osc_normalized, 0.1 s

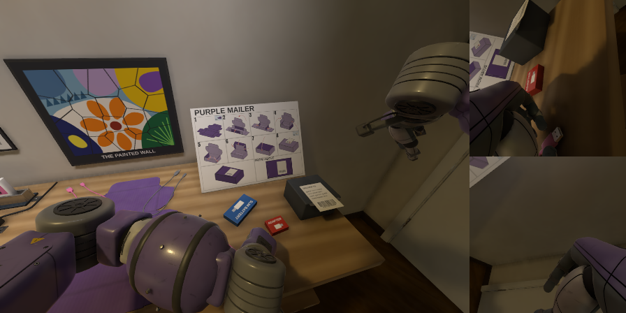R 527 -389 251, -8 -60 -79, 96 -27 10, 14, tips 15 26 124, 15 67 125, 6 43 75, -10 40 66. L 410 -37 4, 22 31 -92, -81 58 0, 12, tips 17 -28 107, 18 -66 108, 6 -44 75, -10 -40 66. Base. Head 0 33. Camera 200 0 441, 84 0 -54, 0 -100 0

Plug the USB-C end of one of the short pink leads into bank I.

[0.000, 0.000, 0.000, 0.000, 0.000, 0.000, 0.70, 0.000, 0.000, 0.000, 0.000, 0.000, 0.000, 0.000, 0.000, 0.000, 0.000, 0.000, 0.000, 0.002, 0.002, -0.002, 0.000, 0.000, 0.000, 0.73, 0.000, 0.000, 0.000, 0.000, 0.000, 0.000, 0.000, 0.000, 0.000, 0.000, 0.000, 0.000, 0.000, 0.000, 0.000, 0.000, 0.000]
